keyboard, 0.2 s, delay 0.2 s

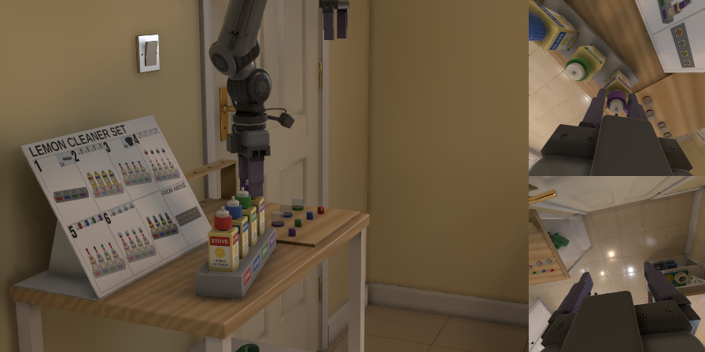R 203 96 2367, 0 100 0, 43 0 90, 94. L -32 369 1606, 0 100 0, -37 0 93, 41. Base. Camera 505, 0 21 98, 100 1 0

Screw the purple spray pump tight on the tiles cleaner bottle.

L> x28
